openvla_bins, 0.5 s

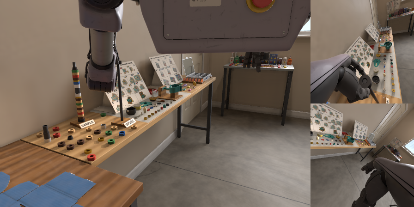R 412 -154 930, 2 95 30, 0 -30 95, 96, tips 15 -12 123, 26 105 124, 5 106 125, -16 106 122, -40 102 103. L -188 -207 1074, 29 91 31, 18 27 -95, 19, tips 15 -22 124, 22 -66 126, 5 -44 68, -12 -41 60, -27 -39 55. Base. Camera 445, -2 -95 -30

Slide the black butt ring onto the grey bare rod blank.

128 128 128 128 128 128 255 128 128 128 128 128 128 128 128 128 128 128 128 128 128 128 129 205 152 128 130 123 10 129 129 129 128 127 128 128 128 128 128 128 128 128 128 128 128 128 128
